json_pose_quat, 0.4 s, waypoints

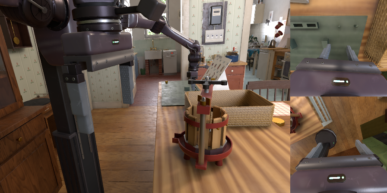R 391 -347 338, 0 0 -100, 0 -100 0, 110. L 358 668 95, 0 -1 -100, 24 -97 1, 52. Base. Camera 565 -575 447, -41 86 -31, 91 41 -6
{"right": {"position": [0.391, -0.347, 0.338], "rotation": [0.001, 1.000, 0.000, -0.001], "gripper": 0.110}, "left": {"position": [0.358, 0.668, 0.095], "rotation": [0.004, 0.993, 0.122, -0.002], "gripper": 0.052}, "base": [0.000, 0.000, 0.000]}

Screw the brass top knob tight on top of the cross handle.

{"right": {"position": [0.392, -0.348, 0.338]}, "left": {"position": [0.350, 0.674, 0.090], "rotation": [0.002, 0.993, 0.122, -0.001]}}
